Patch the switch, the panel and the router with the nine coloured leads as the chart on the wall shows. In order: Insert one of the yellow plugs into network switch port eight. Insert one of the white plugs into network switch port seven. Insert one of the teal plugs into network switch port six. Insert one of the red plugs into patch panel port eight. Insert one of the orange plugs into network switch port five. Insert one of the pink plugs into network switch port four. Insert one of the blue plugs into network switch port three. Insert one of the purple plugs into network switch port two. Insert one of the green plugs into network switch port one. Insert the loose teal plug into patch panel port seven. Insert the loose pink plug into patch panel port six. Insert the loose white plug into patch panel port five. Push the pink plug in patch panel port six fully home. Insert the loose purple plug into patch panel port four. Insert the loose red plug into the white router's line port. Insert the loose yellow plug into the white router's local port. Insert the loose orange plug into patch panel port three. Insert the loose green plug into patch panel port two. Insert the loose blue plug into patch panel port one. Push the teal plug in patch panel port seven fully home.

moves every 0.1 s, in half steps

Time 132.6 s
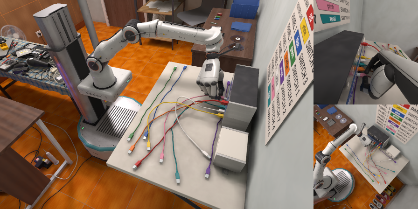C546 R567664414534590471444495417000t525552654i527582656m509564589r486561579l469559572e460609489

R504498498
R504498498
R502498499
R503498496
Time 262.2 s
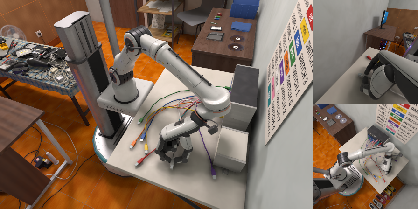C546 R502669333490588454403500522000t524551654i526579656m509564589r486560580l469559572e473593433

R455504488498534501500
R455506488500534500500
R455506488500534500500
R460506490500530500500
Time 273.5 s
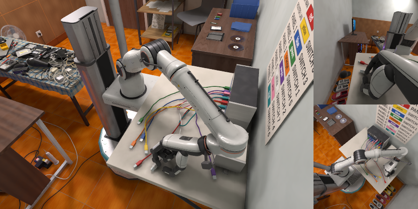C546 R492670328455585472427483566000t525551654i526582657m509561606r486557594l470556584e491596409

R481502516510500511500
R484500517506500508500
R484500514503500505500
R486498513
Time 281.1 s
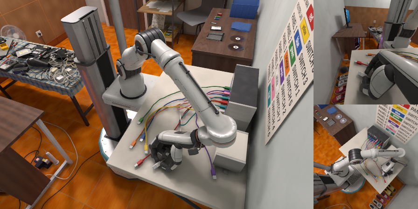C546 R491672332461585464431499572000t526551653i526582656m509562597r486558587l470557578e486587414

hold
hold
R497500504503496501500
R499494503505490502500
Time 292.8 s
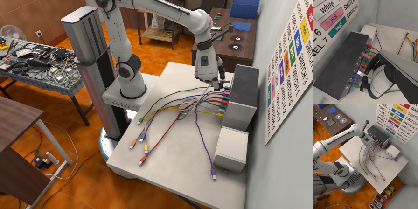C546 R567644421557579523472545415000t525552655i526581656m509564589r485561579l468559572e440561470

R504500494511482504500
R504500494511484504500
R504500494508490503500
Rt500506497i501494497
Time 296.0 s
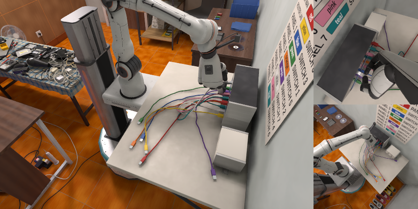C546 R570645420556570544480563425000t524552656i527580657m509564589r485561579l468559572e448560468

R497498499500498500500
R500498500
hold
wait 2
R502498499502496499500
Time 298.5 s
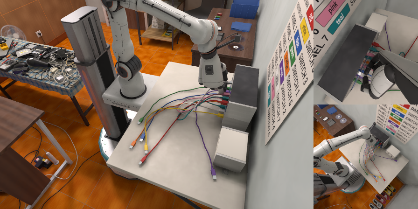C546 R571645420556570544482563424000t523552656i526580657m509564589r485561579l468559572e449560468

R514498496
R517498494
hold
R502500499500498500500
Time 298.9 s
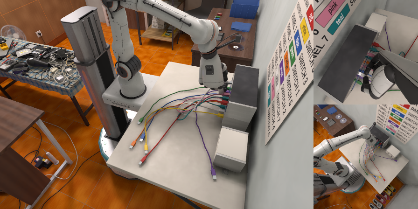C546 R571645420556570544481563424000t522553656i526581658m509564589r485561579l468559572e449560467

R502498499500496500500
hold
hold
hold
hold
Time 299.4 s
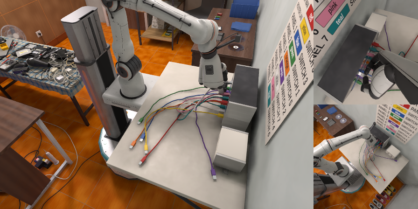C546 R571645420556570544481562424000t522552656i527580658m509564589r485561579l468559572e449560468

R496496502501494497500
R489496505
R487496506501494502500
R494494505502494504500t502514492i501487493
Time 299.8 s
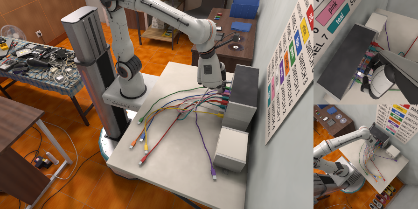C546 R569644421555570546483563424000t523552656i527580657m509564589r485561579l468559572e447560469

Rt503513493i501488494m500500499
R502500499t503509495i501492496
Rt503508496
hold
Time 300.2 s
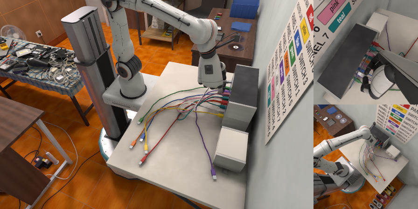C546 R569644421554570547484563424000t523552656i526580657m509564588r485561579l468559572e448560468

hold
hold
R496498497504504498500
R495498498506508499500
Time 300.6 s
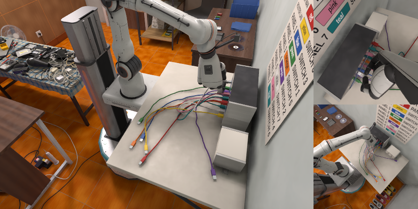C546 R569644421555569547483564426000t523552656i526580657m509564588r485561579l468559572e448560468

hold
R499500498t502510495i501492496m500500501
R501500497500502500500t503512494i502490495
Rt503513493i502489494
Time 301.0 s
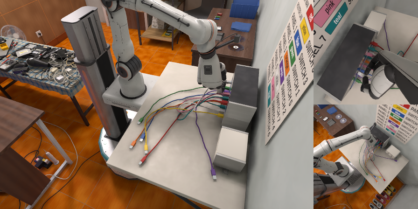C546 R569644420556569546481565426000t523552656i526580657m509564589r485561579l468559572e448560468

Rt503514493i502488494
Rt503513493i502489494
Rt503511494i502490495
Rt503513493i502489494
Rt503512494i502490495
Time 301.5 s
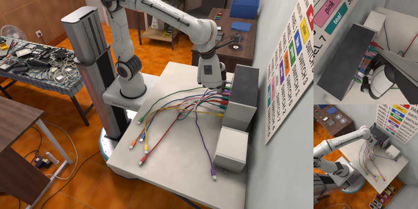C546 R569644420556569546481565426000t523552656i526580657m509564589r485561579l468559572e448560468

Rt502509496i501493497m500500499
R497500499t503510495i502492496
Rt502509496i501493497
Rt502509495i501492496
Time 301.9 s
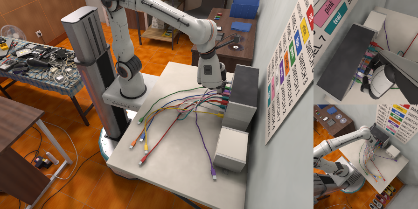C546 R569644420556569546481565426000t523552656i526580657m509564588r485561579l468559572e448560468

Rt502509496i501493497
Rt502509495i501492496m500500501
Rt503511494i502491495
R500500500502500499500t503513493i502489494
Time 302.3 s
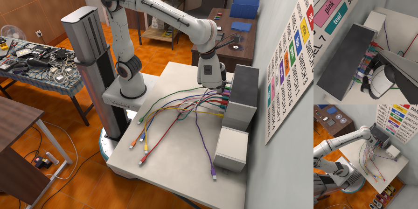C546 R569644420556569546481565426000t523552656i526580657m509564589r485561579l468559572e448560468

R502500499t503514493i502488494
R504498498502500499500t503513493i502489494
Rt502509496i501493497m500500499
R502500499502498499500t503510495i502492496
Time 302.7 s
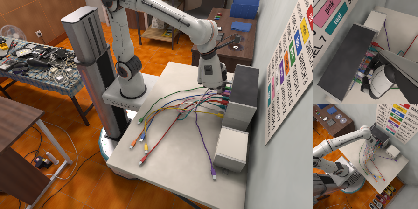C546 R570644420556568547481565427000t523552656i526580657m509564589r485561579l468559572e448560468

R501500497t503512494i502490495
R503500496t503513493i502489494
R500500500500500500500t503514493i502488494m500500501
R498500501t503515492i502487493
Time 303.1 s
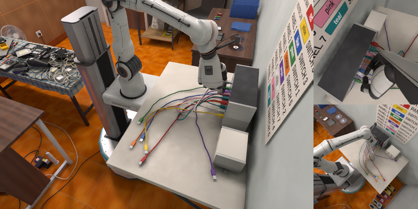C546 R570644420556568547481565427000t523552656i526580657m509564589r485561579l468559572e449560468

hold
hold
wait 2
R494498501502498499500t503513494i502489495m500500499
R488498503t502509496i501493497r500501499
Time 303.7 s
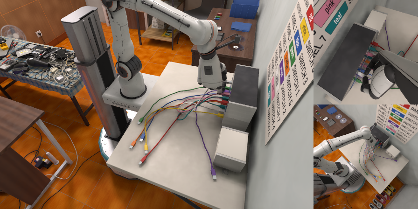C546 R569644420556568548482566427000t523552656i526580657m509564589r485561579l468559572e449560468

R490500502t502509495i501492496
R496502500t503511494i502491495
R501502497t503513494i502490495
R504500498t503514493i502488494m500500501
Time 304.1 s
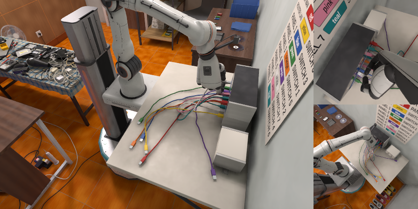C546 R569644420556568548482566427000t523552656i526580657m509564588r485562579l469559572e448560468

Rt503513494i502489495
Rt503514493i502488494
Rt503515492i502487493
Rt503517491i503486492
hold
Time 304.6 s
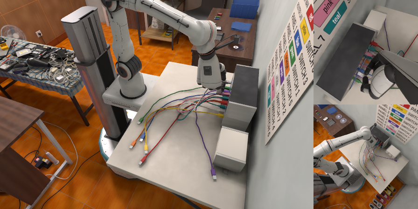C546 R569644420556568547481566427000t523552656i526580657m509564589r485562579l469559572e448560468

R504500498
R505500497
hold
R504500498500498500500
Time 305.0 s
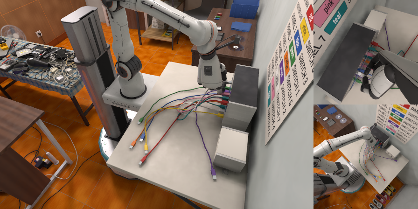C546 R570644420556568547481566427000t523552656i526580657m509564589r485562579l469559572e449560468

hold
R503500496
R503500496
R500500500500500500500
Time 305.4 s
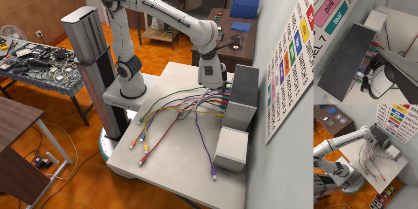C546 R570644420556568547481566427000t523552656i526580657m509564589r485562579l469559572e449560467

R497500499
hold
hold
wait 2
R494500501502498499500
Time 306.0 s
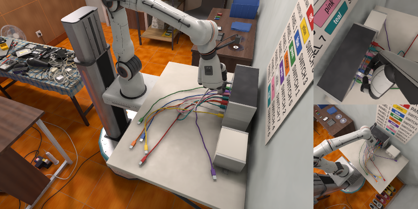C546 R570644420556569547481565427000t523552656i526580657m509564589r485562579l469559572e449560468

R490500502
R492498502500498500500
R497494499
R501494497
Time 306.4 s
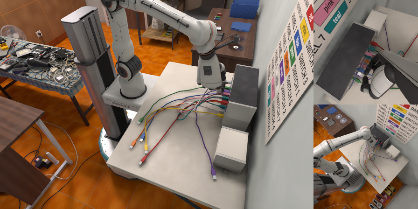C546 R569644420555568548482565427000t523552656i526580657m509564589r485562579l469559572e448560468

R503496496t503515492i502487493
Rt503516492
Rt503517491i502486492
Ri503486492
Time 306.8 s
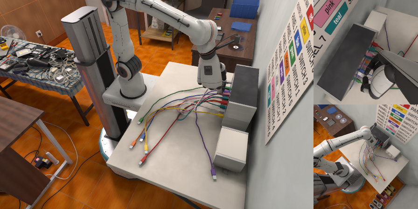C546 R569644420555568547482566427000t523552656i526580657m509564589r485562579l469559572e448560468

Rt503515492i502487493
Rt504517491i503486492
R500498500
R503498501503500501500t503513493i502489494m500500499
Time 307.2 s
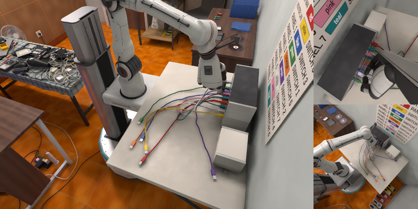C546 R569644420555568547482566427000t523552656i526580657m509564589r485562579l469559572e448560468

Rt503511494i502491495
R502500499t503513494i502490495
R502500499t503512494i502491495
Rt503513494i502490495
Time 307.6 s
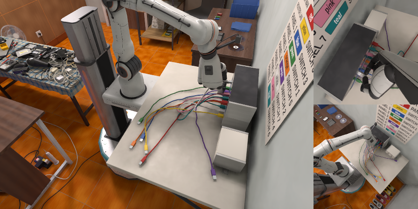C546 R570644420555568548481566427000t523552656i526580657m509564588r485562579l469559572e449560467

R503500496t503514493i502488494m500500501
Rt503515492i502487493
R498498501t503517491i502486492
R498498501
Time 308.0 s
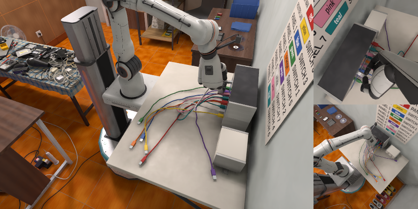C546 R570644420555568548481566427000t523552656i526580657m509564589r485562579l469559572e449560467

hold
hold
hold
hold
R494500501t503513493i502489494
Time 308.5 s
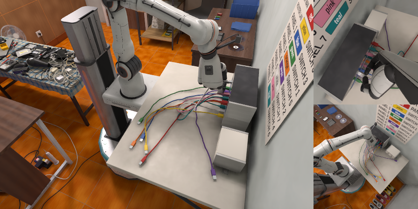C546 R570644420555568548481566427000t523552656i526580657m509564589r485562579l469559572e449560467

R490500502t502509495i501493496m500500499
R492504502499500498500t502510495i501492496
R497506499t502511494i501491495
R502506499t503513494i502490495
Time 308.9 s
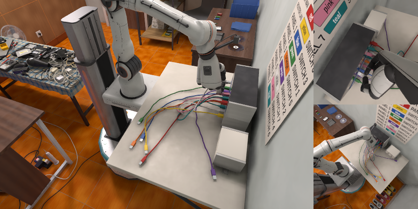C546 R569644420555568548482566427000t523552656i526580657m509564588r485562579l469559572e448560468

Rt503514493i502488494m500500501
R502500499t503515492i502487493
Rt503517491i503486492
hold
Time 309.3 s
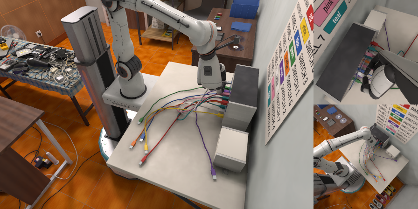C546 R569645420556568547481566427000t523552656i526580657m509564589r485562579l469559572e448560468

hold
hold
R503500496
hold
R504498498
